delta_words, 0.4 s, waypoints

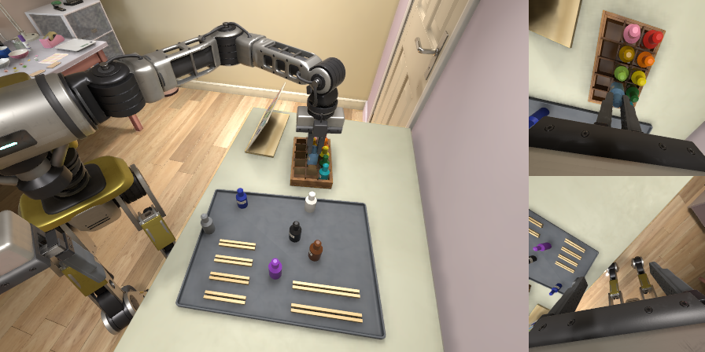R -268 294 69, 0 100 0, -79 0 -62, 110. L 121 460 497, 0 100 0, 99 0 -11, 14. Base. Camera 560, -3 75 66, 100 4 0

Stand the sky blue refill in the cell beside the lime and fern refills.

R up 1 L down 28 tipaway 0 close 14 B500500500
